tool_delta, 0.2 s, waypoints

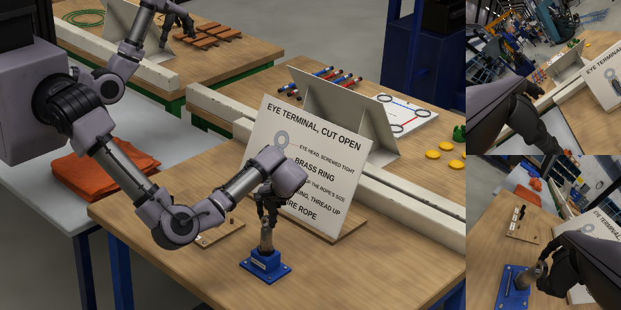R 92 1170 1635, -1 100 0, -30 0 95, 15, tips 9 26 123, 22 69 125, 5 44 63, -12 43 56, -28 40 51. L -171 852 2139, 0 100 0, -73 0 -69, 96, tips 15 12 123, 26 -105 124, 5 -106 125, -16 -106 122, -40 -102 103. Base. Camera 1338, 0 51 86, 100 0 0

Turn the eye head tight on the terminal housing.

R498501499500499502485t512529490i498472489m500500500r500500500l500500500 L500499499500500500500 B500500500
